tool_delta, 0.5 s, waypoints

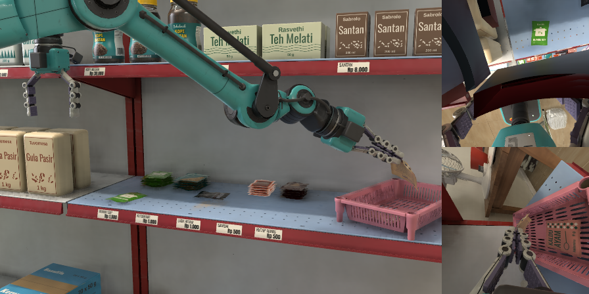R 368 171 967, 87 45 22, -44 89 -11, 1. L -411 92 1116, 0 100 0, 93 0 -37, 116. Camera 935, 0 15 99, 100 1 0

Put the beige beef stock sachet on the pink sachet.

R499550510487497498499 L501500500500500500500
